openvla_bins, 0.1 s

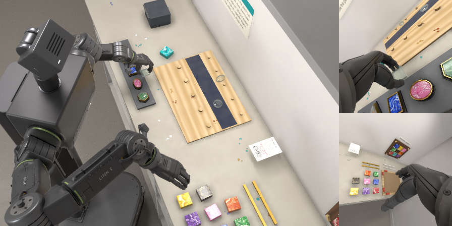R 2 181 1159, 1 52 85, 97 20 -14, 81, tips 13 -10 103, 18 89 104, 3 90 105, -11 90 102, -24 88 86. L -115 -193 1847, 3 52 85, -92 35 -18, 32, tips 13 -16 105, 20 -61 106, 5 -61 106, -9 -35 47, -18 -35 43. Base. Camera 1531, -2 -52 -85

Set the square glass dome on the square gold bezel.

128 128 128 128 128 128 255 128 128 128 128 128 128 128 128 128 128 128 128 128 128 128 119 125 131 128 129 129 55 128 128 128 128 128 128 128 128 128 128 128 128 128 128 128 128 128 128
